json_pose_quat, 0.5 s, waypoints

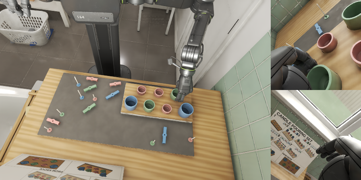R 492 -25 508, 10 -6 -99, 97 -23 11, 81, tips 13 -10 103, 18 89 104, 3 90 105, -11 90 102, -24 88 86. L 485 409 61, 0 0 -100, -100 8 0, 43, tips 13 -11 105, 19 -67 105, 5 -65 105, -8 -36 47, -18 -35 42. Base. Camera 822 157 713, -48 7 -87, 3 100 6
{"right": {"position": [0.492, -0.025, 0.508], "rotation": [0.053, 0.785, 0.616, 0.023], "gripper": 0.081, "thumb": [0.013, -0.010, 0.103], "index": [0.018, 0.089, 0.104], "middle": [0.003, 0.090, 0.105], "ring": [-0.011, 0.090, 0.102], "little": [-0.024, 0.088, 0.086]}, "left": {"position": [0.485, 0.409, 0.061], "rotation": [0.001, 0.677, -0.736, 0.000], "gripper": 0.043, "thumb": [0.013, -0.011, 0.105], "index": [0.019, -0.067, 0.105], "middle": [0.005, -0.065, 0.105], "ring": [-0.008, -0.036, 0.047], "little": [-0.018, -0.035, 0.042]}, "base": [0.000, 0.000, 0.000]}

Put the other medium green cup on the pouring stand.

{"left": {"position": [0.486, 0.408, 0.062], "gripper": 0.050, "thumb": [0.012, -0.006, 0.105], "index": [0.020, -0.071, 0.105], "middle": [0.005, -0.069, 0.105], "ring": [-0.008, -0.037, 0.047]}}
